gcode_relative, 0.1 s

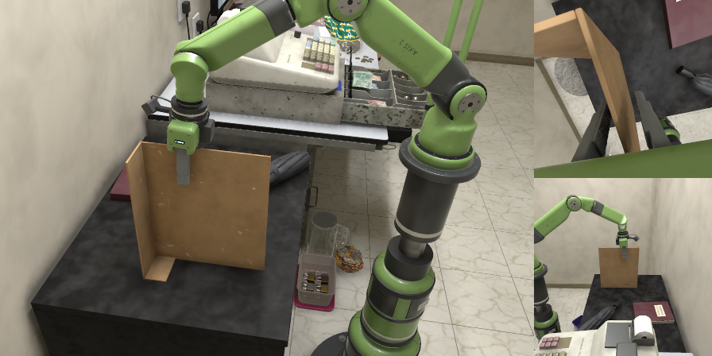R 510 178 233, 9 0 -100, 0 -100 0, 37. Camera 273 907 778, 9 -81 -58, -99 -14 5

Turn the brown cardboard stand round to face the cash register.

G91 G1 X-1.2 Y0.0 Z12.4 A0.1 B0.1 C0.0 S70.2
